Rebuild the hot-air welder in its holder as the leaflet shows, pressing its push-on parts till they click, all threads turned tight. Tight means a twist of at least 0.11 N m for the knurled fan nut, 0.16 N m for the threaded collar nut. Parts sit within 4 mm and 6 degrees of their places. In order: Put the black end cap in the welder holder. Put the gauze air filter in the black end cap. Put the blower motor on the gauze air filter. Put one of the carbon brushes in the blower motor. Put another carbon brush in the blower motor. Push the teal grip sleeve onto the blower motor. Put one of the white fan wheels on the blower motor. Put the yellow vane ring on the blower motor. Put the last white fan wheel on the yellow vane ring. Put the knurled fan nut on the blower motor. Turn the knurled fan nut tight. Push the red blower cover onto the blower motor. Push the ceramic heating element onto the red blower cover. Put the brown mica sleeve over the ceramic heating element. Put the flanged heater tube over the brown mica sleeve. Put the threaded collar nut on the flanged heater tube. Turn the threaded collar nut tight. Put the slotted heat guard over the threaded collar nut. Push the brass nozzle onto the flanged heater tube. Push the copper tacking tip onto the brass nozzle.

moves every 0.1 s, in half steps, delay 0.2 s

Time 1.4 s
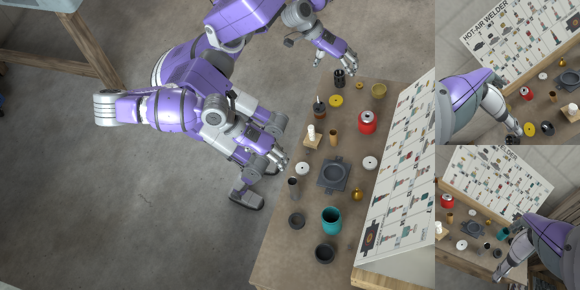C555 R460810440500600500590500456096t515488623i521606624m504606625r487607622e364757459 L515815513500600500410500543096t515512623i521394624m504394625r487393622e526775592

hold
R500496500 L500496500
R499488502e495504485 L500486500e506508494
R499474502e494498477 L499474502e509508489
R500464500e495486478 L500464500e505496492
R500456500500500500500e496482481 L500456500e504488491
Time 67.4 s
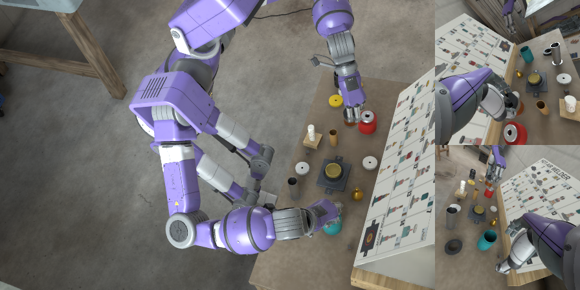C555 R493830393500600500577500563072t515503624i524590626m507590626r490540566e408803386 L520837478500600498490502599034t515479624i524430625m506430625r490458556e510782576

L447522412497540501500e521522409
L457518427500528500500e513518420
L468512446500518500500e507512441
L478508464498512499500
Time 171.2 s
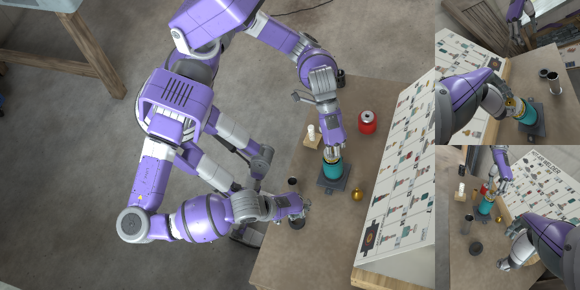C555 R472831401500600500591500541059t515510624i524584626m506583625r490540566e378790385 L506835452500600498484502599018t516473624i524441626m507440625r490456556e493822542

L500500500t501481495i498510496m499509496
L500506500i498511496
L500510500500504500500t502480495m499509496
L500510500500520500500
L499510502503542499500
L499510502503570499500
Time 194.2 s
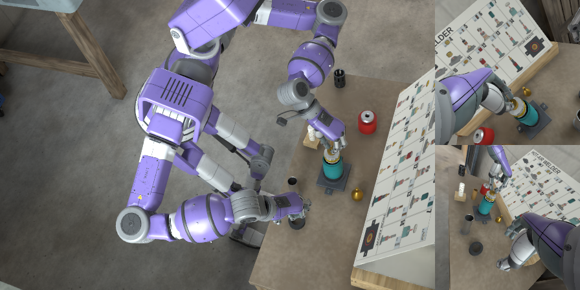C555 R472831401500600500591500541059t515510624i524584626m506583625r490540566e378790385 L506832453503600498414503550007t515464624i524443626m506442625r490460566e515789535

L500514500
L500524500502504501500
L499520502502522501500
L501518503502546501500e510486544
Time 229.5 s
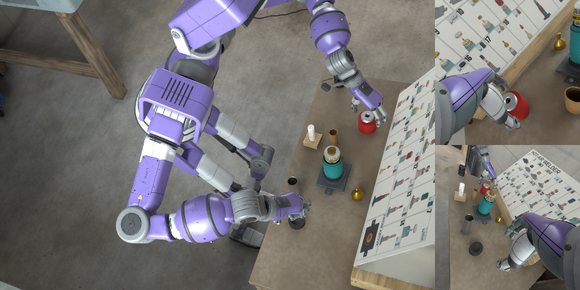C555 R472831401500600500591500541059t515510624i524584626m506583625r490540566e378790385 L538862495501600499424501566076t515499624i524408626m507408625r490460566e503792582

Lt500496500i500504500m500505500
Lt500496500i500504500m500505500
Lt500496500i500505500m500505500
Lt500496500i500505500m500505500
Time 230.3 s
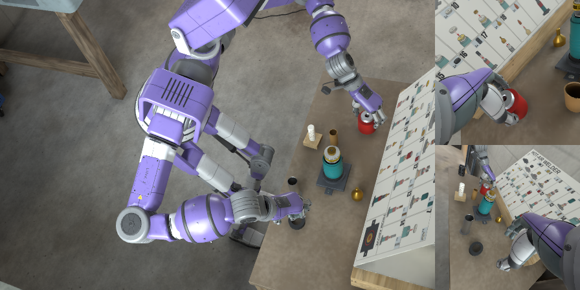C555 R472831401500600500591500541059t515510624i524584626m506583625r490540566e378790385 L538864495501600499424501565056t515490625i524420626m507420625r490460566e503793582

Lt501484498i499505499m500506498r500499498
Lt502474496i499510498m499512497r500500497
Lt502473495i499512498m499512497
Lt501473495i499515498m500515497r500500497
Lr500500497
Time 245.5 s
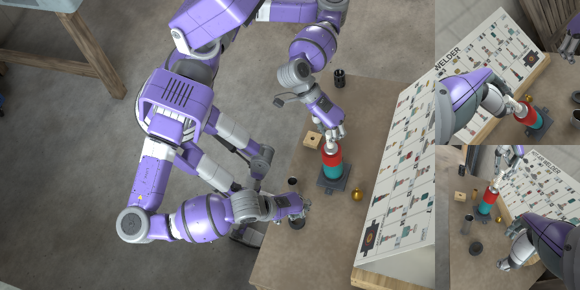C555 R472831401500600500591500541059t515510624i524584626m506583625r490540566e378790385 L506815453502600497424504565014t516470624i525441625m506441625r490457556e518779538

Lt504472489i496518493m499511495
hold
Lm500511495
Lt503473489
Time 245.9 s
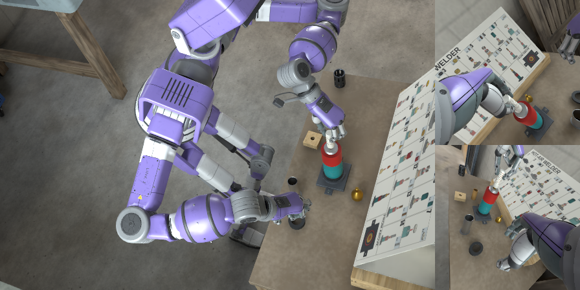C555 R472831401500600500591500541059t515510624i524584626m506583625r490540566e378790385 L506815453502600497424504565013t516469624i523441626m505441625r490457556e518779538

L500508500
L500516500
L500518500
L500518500
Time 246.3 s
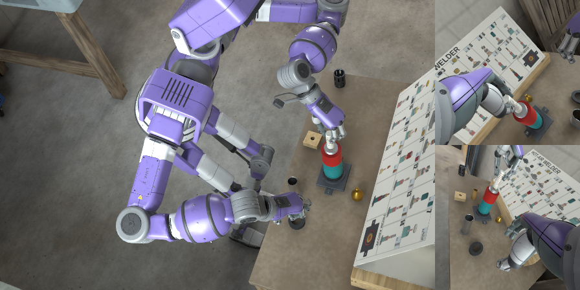C555 R472831401500600500591500541059t515510624i524584626m506583625r490540566e378790385 L506817453502600497424503565013t516469624i523441626m506441625r490457556e518780539

L501524503e498504503
L501528503
L501528503i498516494m500512495
L499526502
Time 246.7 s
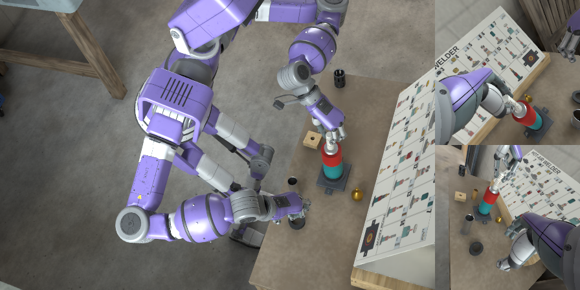C555 R472831401500600500591500541059t515510624i524584626m506583625r490540566e378789385 L506818452503600496424505565013t515469624i523441626m505441624r490457556e518780539

L499522502
L499518502
L499516502
hold
hold
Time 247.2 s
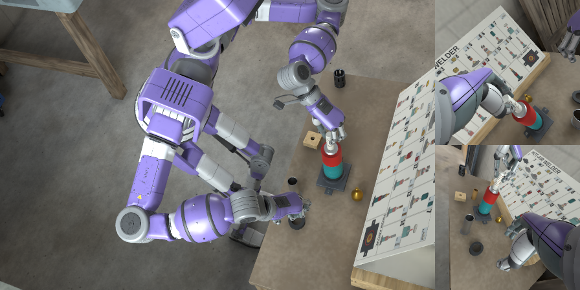C555 R472831401500600500591500541059t515510624i524584626m506583625r490540566e378790385 L506818453503600496424504565013t516469624i525442626m506441624r490457556e518780539

L500512500t501486496i498508498m500506498
L500508500t500501500i500501500m500501500
L500508500i500499500m500499500
L499508502t500501500i500498500m500498500
Lt500501500i500498500m500497500
L500500500t500502500i500497500m500497500
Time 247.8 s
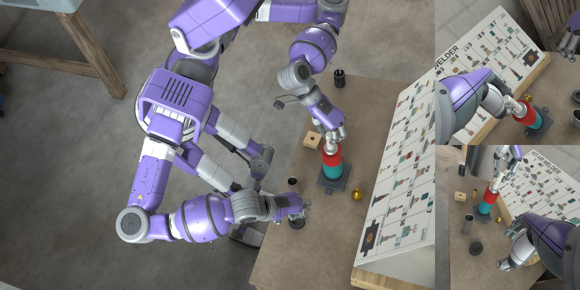C555 R472831401500600500591500541059t515510624i524584626m506583625r490540566e378790385 L506818453502600497424504565016t516472624i525440626m506440625r490457556e518780539

L500484500t500508500i500488499m500490500r500502504
L499466502t500513500i499484499m500485500r500501505
L499450509t499515500i499483499m500484500r500501505
L500446519t499509501i499490500r500501506
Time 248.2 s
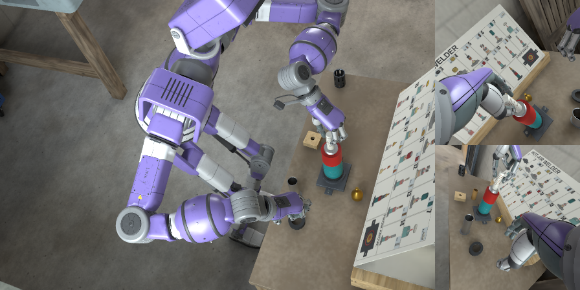C555 R472831401500600500591500541059t515510624i524584626m506583625r490540566e378790385 L506816453502600497424503565028t516476624i525433626m506433625r490458558e518779539

L504462545t500504500
L506488568r500501504e501488569
L509522589
L510550592
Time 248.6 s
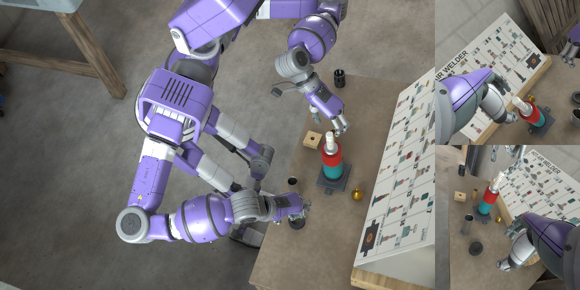C555 R472831401500600500591500541059t515510624i524584626m506583625r490540566e378790385 L506807460503600497424504565053t515487624i524419625m506420625r490459564e519774547

L509580579502500501500
L508602562
L505616541e465548558
L503618525e469546537
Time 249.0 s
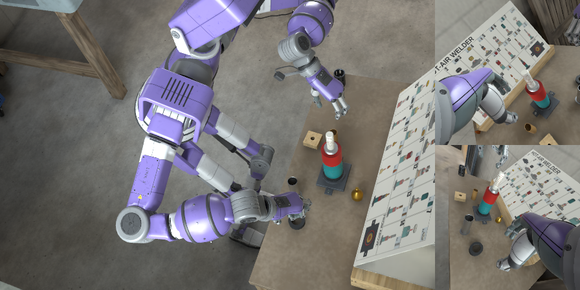C555 R472831401500600500591500541059t515510624i524584626m506583625r490540566e378790385 L508820478502600497424503565053t515487624i524419625m506420625r490460566e513783568

L503604514
L502590508
L501568503
L502544501
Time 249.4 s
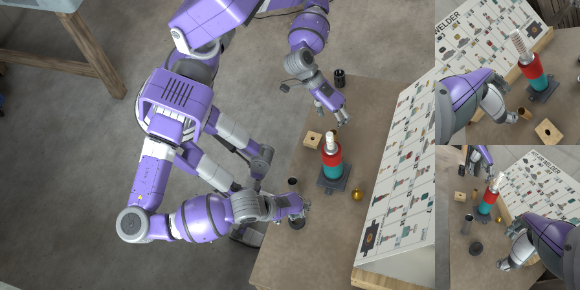C555 R472831401500600500591500541059t515510624i524584626m506583625r490540566e378790385 L509843483502600498424503565053t515487624i524419625m506420625r490460566e507792574

L500526500
L500512500
L501504498
hold
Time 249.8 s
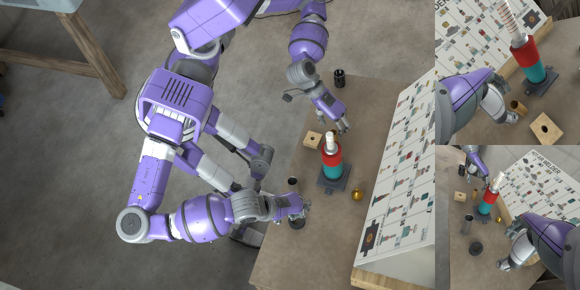C555 R472831401500600500591500541059t515510624i524584626m506583625r490540566e378790385 L509852483502600498424503565053t515487624i524419625m506420625r490460566e505796574

hold
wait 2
L500512500t500495501i500505500m500504501
L500526500501500498500
L500534500t500495500i500505500m500504500e497510493
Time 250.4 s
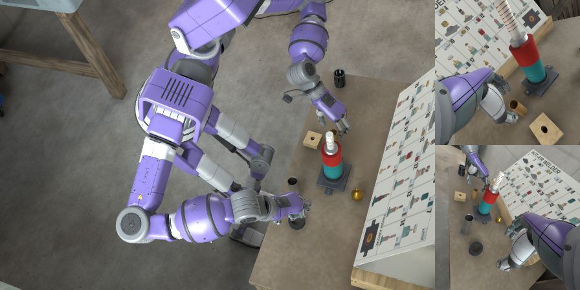C555 R472831401500600500591500541059t515510624i524584626m506583625r490540566e378790385 L509853483502600498424503565053t515487624i524419625m506420625r490460566e505796574

L501534498t500495500i500505500m500505500
L501526498t499495500i500505500m500505500
L500516500i500506500m500505500
Lt500495500i500506500m500505500
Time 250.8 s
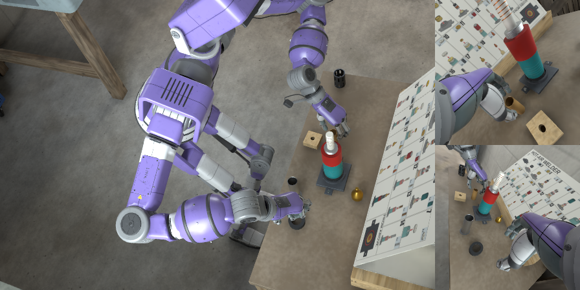C555 R472831401500600500591500541059t515510624i524584626m506583625r490540566e378790385 L509860483503600498424503565040t516481625i524426626m506426625r490460566e504798573

Lt500494500i500506500m500505500
Li500506500m500505500
Lt500494500i500506500m500505500
Lt500494500i500506500m500505500
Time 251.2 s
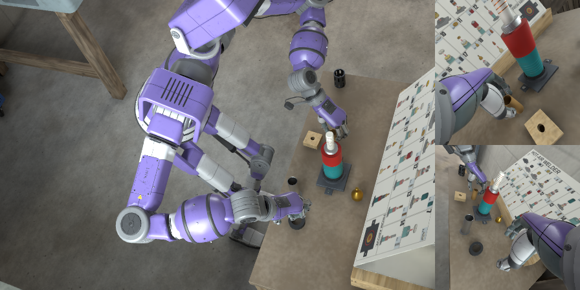C555 R472831401500600500591500541059t515510624i524584626m506583625r490540566e378790385 L510861483503600498424503565027t515475625i524434626m506432625r490460566e504799573

Lt500499500i500504500m500505500
Lt500500499i500501499m500505499
Lt501493498i499504499m500502499
Lt501487497i499505499m500502499r500500498
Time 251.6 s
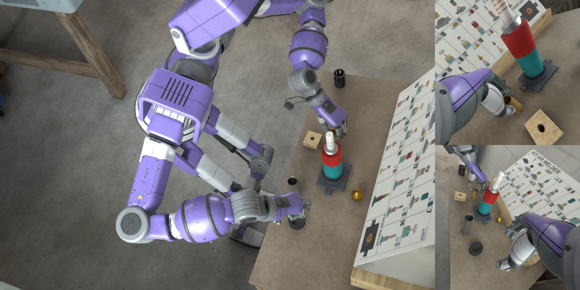C555 R472831401500600500591500541059t515510624i524584626m506583625r490540566e378790385 L510861483503600498424503565021t515473625i524438626m506437626r490460566e504799573

Lt501487497i499505499r500500497
Lm500503498
Lt501490498i499506498r500500497
Lm500504498r500500497
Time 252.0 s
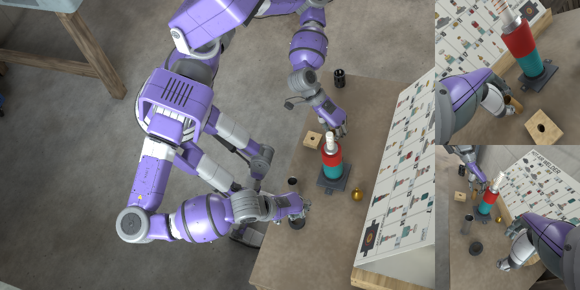C555 R472831401500600500591500541059t515510624i524584626m506583625r490540566e378790385 L510861483503600498424503565019t515471625i524438626m506437626r490460564e504799573

hold
Lr500499497
hold
hold
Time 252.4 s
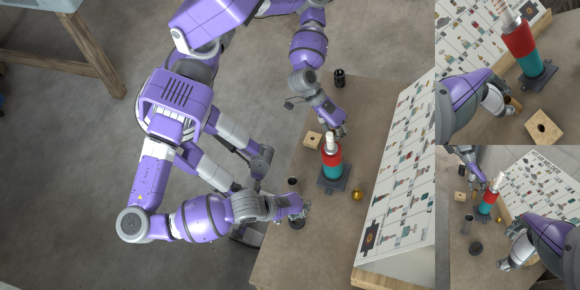C555 R472831401500600500591500541059t515510624i524584626m506583625r490540566e378790385 L510861483503600498424503565019t515471625i524438626m506437625r490460560e504799573

Lr500499498
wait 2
L500482500r500499499
L498458499
L499428497
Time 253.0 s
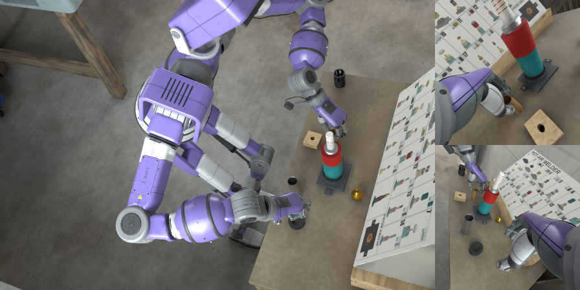C555 R472831401500600500591500541059t515510624i524584626m506583625r490540566e378790385 L509860483503600498424503565019t515471625i524438626m506437625r490458557e504798573

L500406493e526456493
L498390484t502489497i499506498e532448480
L497380479t502488497i499507498m500504499e534446469
L496376469t502486496m500505498r500500499e536444454
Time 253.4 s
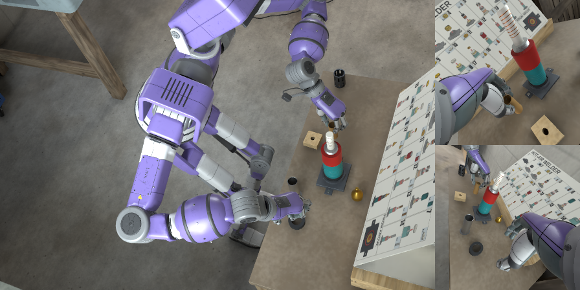C555 R472831401500600500591500541059t515510624i524584626m506583625r490540566e378790385 L509843482503600498424504565019t515471625i524438626m506437625r490457556e509790572

L494382461e536444440
L493382448e536442426
L491390440i498508497e531442415
L490398434e522442410
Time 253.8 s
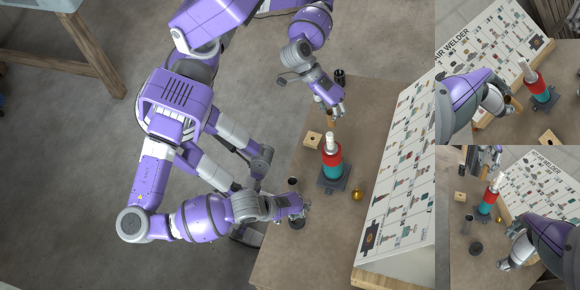C555 R472831401500600500591500541059t515510624i524584626m506583625r490540566e378789385 L508817474503600498424504565018t515470625i525438626m506437625r490457556e517778560

L491404430e513442409
L492426435e506452421
L494446444
L496480462
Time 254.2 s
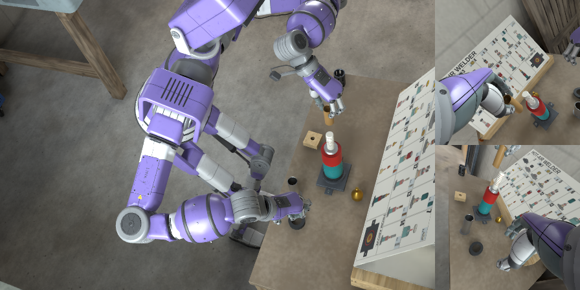C555 R472831401500600500591500541059t515510624i524584626m506583625r490540566e378789385 L506795460503600498424503565018t515470625i524438625m506437625r490457555e520766541

L499506476
L500516488
L500512496
hold
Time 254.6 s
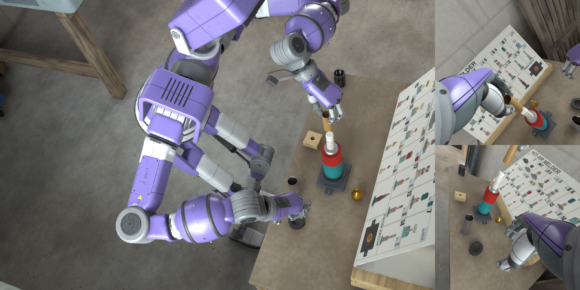C555 R472831401500600500591500541059t515510624i524584626m506583625r490540566e378790385 L505792452503600498424503565018t515470625i524438625m506437625r490457555e520765534

hold
hold
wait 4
L501512503501500503500
L501524503
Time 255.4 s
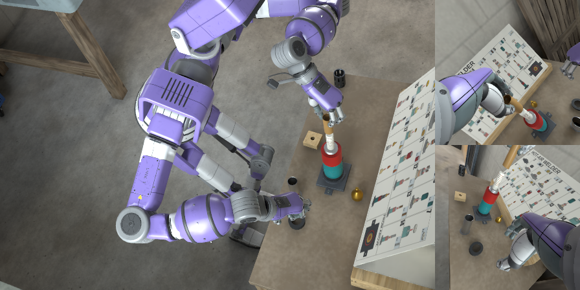C555 R472831401500600500591500541059t515510624i524584626m506583625r490540566e378790385 L505793452503600498424503565018t515470625i524438625m506437625r490457555e520765534

L501526503501500503500
L499520502
L500516500
L500512500
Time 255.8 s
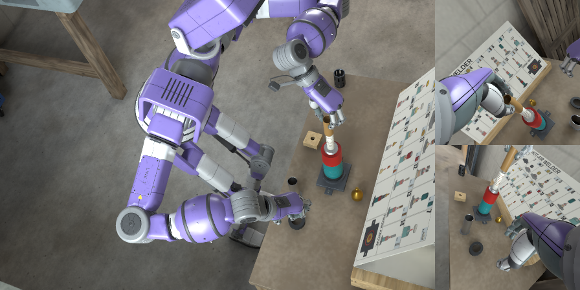C555 R472831401500600500591500541059t515510624i524584626m506583625r490540566e378790385 L506798453501600499424502565018t515470625i524438625m506437625r490457555e520768536

L502508501
hold
hold
hold
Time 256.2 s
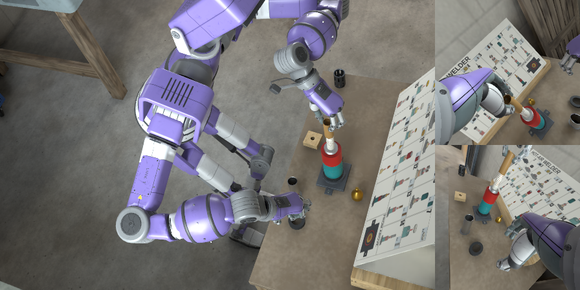C555 R472831401500600500591500541059t515510624i524584626m506583625r490540566e378790385 L506800453501600499424502565018t515470625i524438625m506437625r490457555e519770536

L500512500
L500528500
L500544500
L500554500
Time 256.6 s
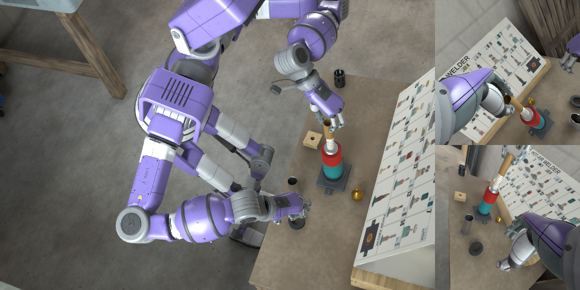C555 R472831401500600500591500541059t515510624i524584626m506583625r490540566e378790385 L506803453501600499424502565018t515470625i524438625m506437625r490457555e519771536

L500552500e496524509
L500546500
L500534500
L500520500
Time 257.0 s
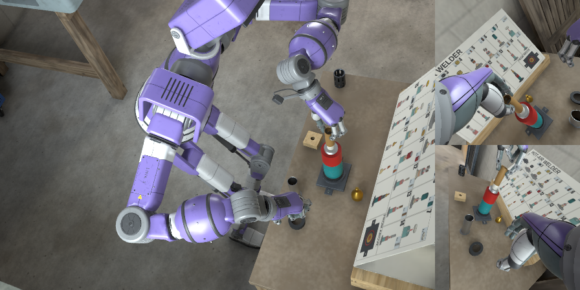C555 R472831401500600500591500541059t515510624i524584626m506583625r490540566e378789385 L506814453501600499424502565018t515470625i524438625m506437625r490457555e518777538

hold
L500502500
L500500500
hold
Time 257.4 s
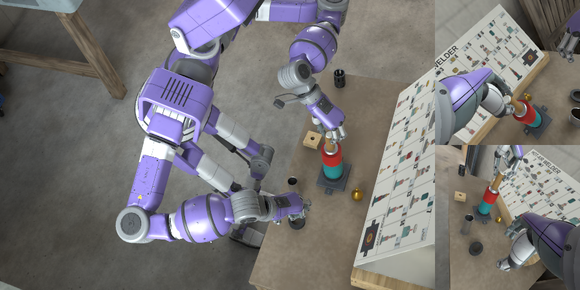C555 R472831401500600500591500541059t515510624i524584626m506583625r490540566e378789385 L506816453501600499424502565018t515470625i524438625m506437625r490457555e518779538

R501498503 Lt502490498i499506499m500504499
R501494513500496500500 Lt501497500i500502500m500501500
R500492529500492500500 Lt500501500i500499500m500499500
R500504555501484498500 Lt500501500m500499500
R504522579501474498500 Lt500501500i500498500m500498500
R505540596501464498500e535518494 Lt500502500i500498500m500497500
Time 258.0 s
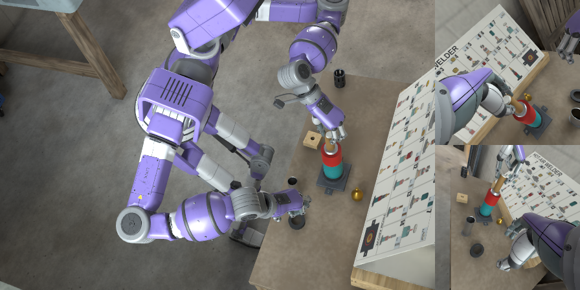C555 R473830406500600500590500544059t515510624i524584626m506583625r490540566e379788384 L506816453501600499424502565021t515472625i524437626m506436625r490457555e518779538

R504548600502460497500e541552507 L500498500t500505500i500493500m500494500r500501502
R503546595504462498500e540570519 L500484500t500508500i499491500m500491500r500501505
R502536578503472499500 L501468503500502500500t500506499m500494500r501503506
R503528559501482498500 L502456511500508500500r501502507
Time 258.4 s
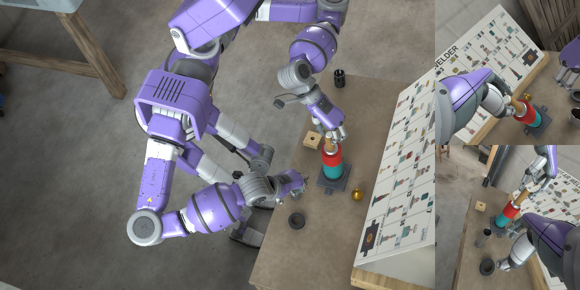C555 R473839426501600501575498566059t515510624i524584626m506583625r490540566e388797385 L506816453501600499424501565029t515475625i524432626m506431625r490458556e518778538

R501520539501490498500 L509452527500514500500r500501505
R500510522500494500500 L520464553500526500500r500500504
R500506512 L532482580502536501500e493486622
R501502506 L538500596502546501500e477494647
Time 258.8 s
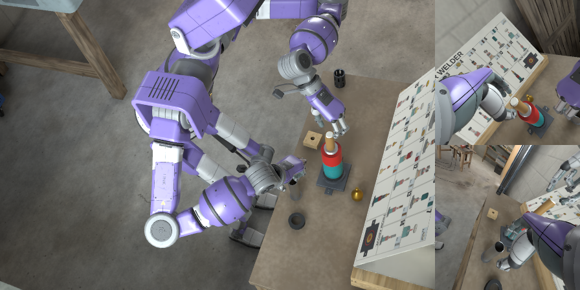C555 R474844437502600502566497575059t515510624i524584626m506583625r490540566e392804388 L507807457501600498430502571039t515480624i523426626m506426625r490460564e519773547

L539512599502552501500e461500646
L537520598502554501500e449500631
L537526595502556501500
L538528593500554500500
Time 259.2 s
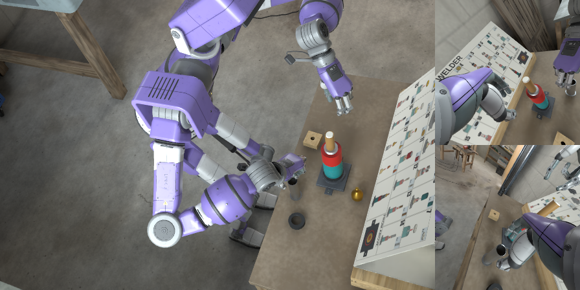C555 R474844438502600502565498576059t515510624i524584626m506583625r490540566e392805389 L515807477500600500459500591039t515480624i523426626m506426625r490460566e512773577

L538528596500550500500
L536524588502542501500
L529522573502532501500
L521518552503522499500
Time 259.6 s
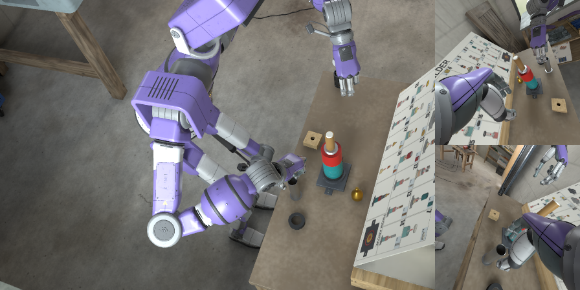C555 R474844438502600502565498576059t515510624i524584626m506583625r490540566e392805389 L523813497500600499495501600039t515480624i523426626m506427625r490460566e501772593

L513510535501512498500
L507506519502506501500
L505504510
hold
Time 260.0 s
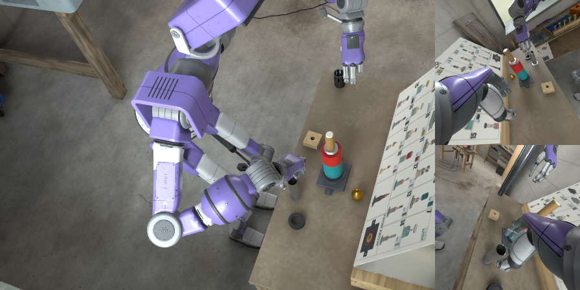C555 R474844438502600502565498576059t515510624i524584626m506583625r490540566e392805389 L527816508500600500509500600039t515480624i523426626m506427625r490460566e498773597

hold
hold
R500514500t500505500i500496500m500495500
R500530500501500498500
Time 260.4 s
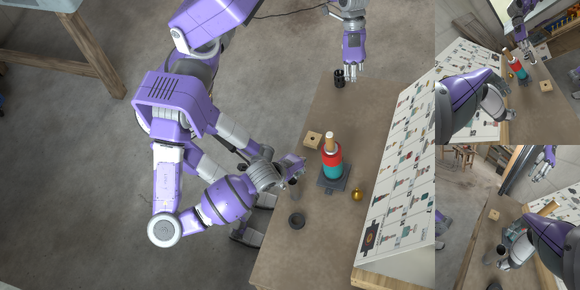C555 R474844438502600502565498576059t515510624i524584626m506583625r490540566e392805389 L527816509500600500510500600039t515480624i523426626m506426625r490460566e498773597

R499540502t500505500i500495500
R501540503t500504500i500495500m500495500
R502530501t500504500i500495500
R500518500t500504500i500494500m500496500
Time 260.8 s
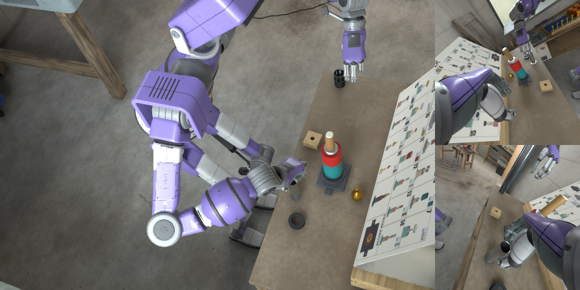C555 R474852438502600502565497576048t515515624i524578626m506578625r490540566e391807391 L527816508500600501510500600039t515480624i523426626m506426625r490460566e498773597

Rt500504500i500494500m500496500
R500502500t500504500i500494500m500496500
Rt500504500i500494500m500496500
Rt500504500i500494500m500496500
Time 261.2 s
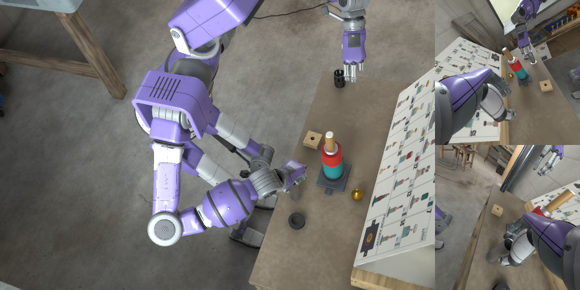C555 R474854438502600502565497576037t515520624i524571626m506572625r490540566e390808392 L527816508500600501510500600039t515480624i523426626m506426625r490460566e498773596

Rt500504500i500494500m500496500
Rt500504500i500494500m500496500
Rt500504500i500493499m500496500
Rt499500500i500499499m500496500
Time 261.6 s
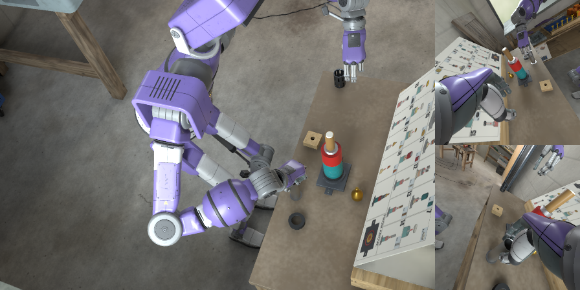C555 R474854438502600502565497576027t515524624i524565626m506567625r490540566e390808392 L527816508500600500510500600039t515480624i523426626m506426625r490460566e498773596

Rm500496500
Rt500502499i500498499m500501500
Rt501511498i499494499m500498499r500500499
Rt502518496i499491498m500495498r500500497
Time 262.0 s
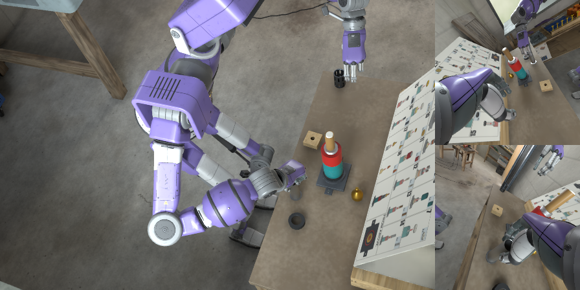C555 R474854438502600502565497576026t515523625i524564625m506565625r490540566e390808392 L527816508500600500510500600039t515480624i523426626m506427625r490460566e498773596

Ri498491498m500493497
Ri498490497r500500497
Rt502516496m499492497r500500497
hold
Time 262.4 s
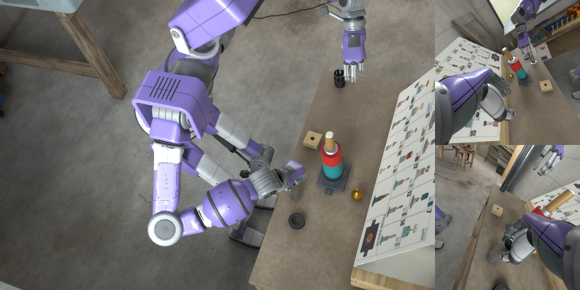C555 R474854438502600502565497576023t515526624i524563626m506565625r490540563e390808392 L527816508500600501510500600039t515480624i523426626m506427625r490460566e498773596

Rt502517495r500500497
Rt502518495i498490497r500501497
hold
Ri498489497r500501497
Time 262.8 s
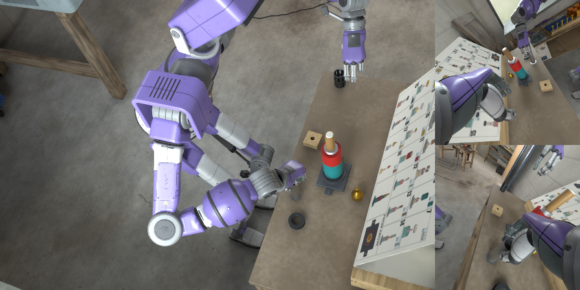C555 R474854438502600502565497576023t515526624i524563626m505564625r490541559e390808392 L527816508500600501510500600039t515480624i523426626m506427625r490460566e498773596

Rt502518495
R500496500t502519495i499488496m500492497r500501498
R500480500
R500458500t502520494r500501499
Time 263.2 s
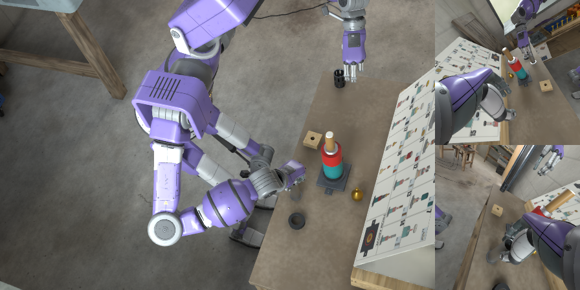C555 R474854438502600502565497576022t515526624i524563626m505564625r490542556e390808392 L527816508500600501510500600039t515480624i523426626m506426625r490460566e498773596

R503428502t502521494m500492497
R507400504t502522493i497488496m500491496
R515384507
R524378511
